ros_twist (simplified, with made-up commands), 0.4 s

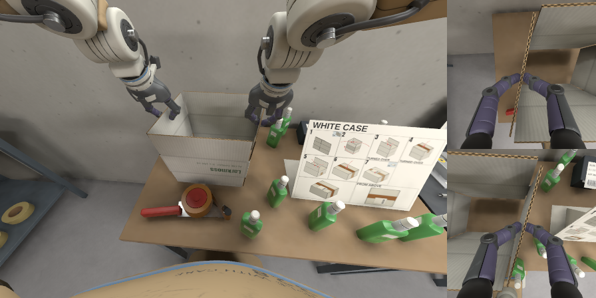R 453 -75 292, 41 -1 -91, -2 -100 0, 0, tips 0 -7 146, 0 10 146. L 459 201 292, 41 -1 -91, -2 -100 0, 0, tips 0 9 146, 0 -8 147. Base. Head 4 48. Camera 97 7 564, 66 5 -75, 7 -100 0

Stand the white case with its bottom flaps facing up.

right_twist: {linear: {x: -0.007, y: -0.001, z: -0.024}, angular: {x: 0.00, y: 0.00, z: 0.00}}
right_gripper: {position: 0.000}
right_thumb: {thumb_x: 0.000, thumb_y: 0.000, thumb_z: 0.000}
right_index: {index_x: 0.000, index_y: 0.000, index_z: 0.000}
left_twist: {linear: {x: -0.008, y: -0.001, z: -0.023}, angular: {x: 0.00, y: 0.00, z: 0.00}}
left_gripper: {position: 0.000}
left_thumb: {thumb_x: 0.000, thumb_y: 0.000, thumb_z: 0.000}
left_index: {index_x: 0.000, index_y: 0.000, index_z: 0.000}
cmd_vel: {linear: {x: 0.000, y: 0.000}, angular: {z: 0.000}}
head: {pan: 0.00, tilt: 0.00}
